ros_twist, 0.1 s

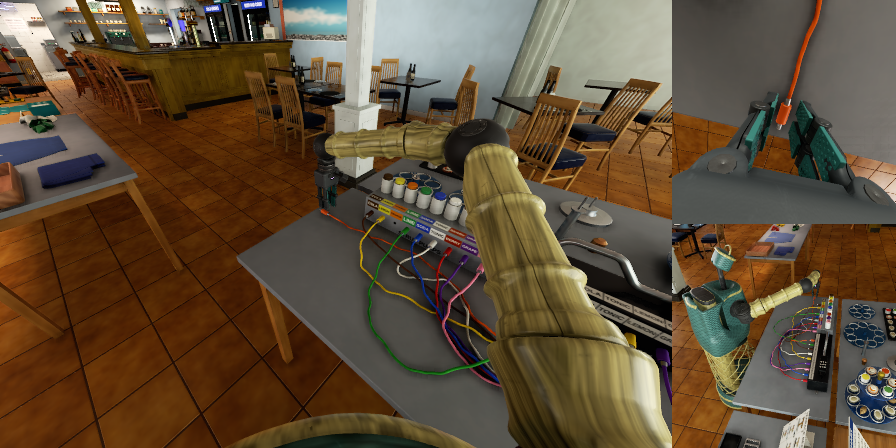R 944 -171 882, 0 -1 -100, -56 83 0, 27. Base. Camera 134 -20 1425, 76 -17 -62, -22 -97 0

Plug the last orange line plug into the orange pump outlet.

twist: {linear: {x: -0.016, y: 0.014, z: -0.071}, angular: {x: 0.04, y: 0.00, z: 0.01}}
gripper: {position: 0.027}
cmd_vel: {linear: {x: 0.000, y: 0.000}, angular: {z: 0.00}}
